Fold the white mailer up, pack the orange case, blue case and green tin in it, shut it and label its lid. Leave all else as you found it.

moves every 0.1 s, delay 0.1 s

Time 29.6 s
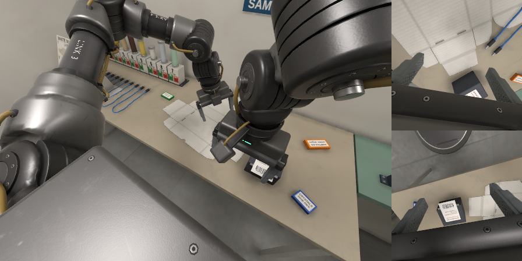C550 R521581291500600500418500557110e578495268 L519610364527596500593474525110e443522359 E535549

hold
B501500495
B502500487
B502500478
B503500469
R502500499 L502500499 B505500461
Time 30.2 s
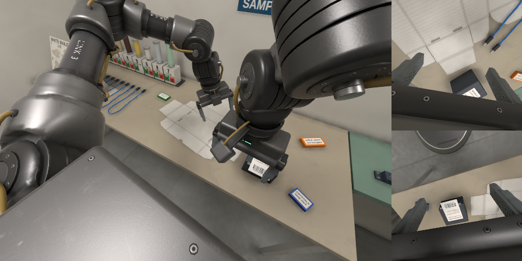C550 R521581291500600500418500557110e578495268 L520610364527596499593474525110e443522359 E535549

B506500453
B507500446
B507500438
B508499434
L501499499 B509499428
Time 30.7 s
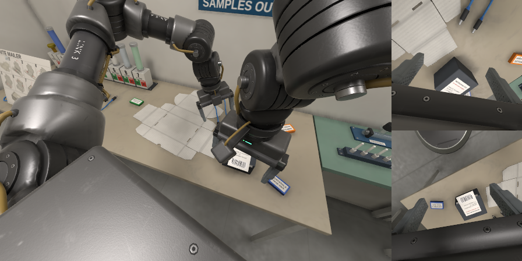C550 R522581291500600500418500557110e578495268 L520610364527596499593474525110e443522359 E535549

B509499424
B509499421
B510499419
B510499420
R500500499 B510499417
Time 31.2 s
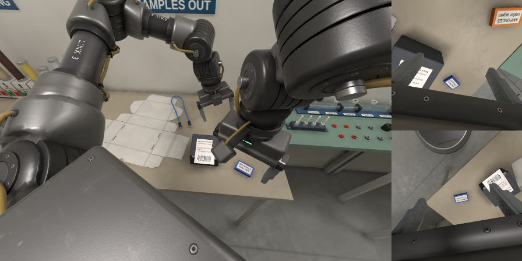C550 R522581291500600500418500557110e578495268 L520610364527596499593474525110e443522359 E535549

B510499419
B510499422
B509499424
B508499428
B508499433
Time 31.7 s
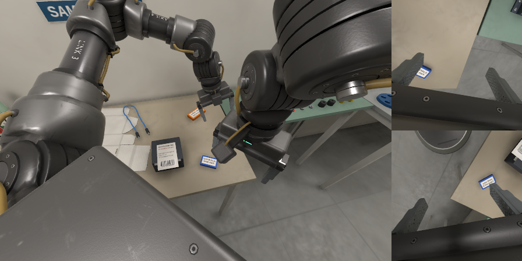C550 R522581291500600500418500557110e578495268 L520610364527596499593474525110e443522359 E535549

B508499439
B507499445
B505499452
B504499461
R498499499 L498499499500500500500 B504499469
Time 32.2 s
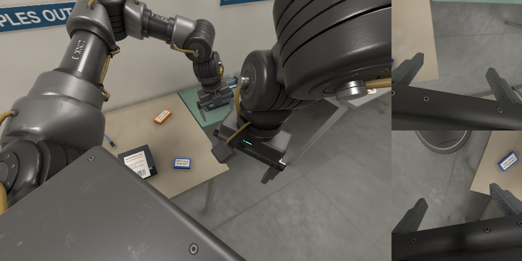C550 R521581291500600500418500557110e578495268 L520610364527596499593474525110e443522359 E535549

B503500477
B502500486
R499500501 L498500501 B500500495
B494500499
B485500500
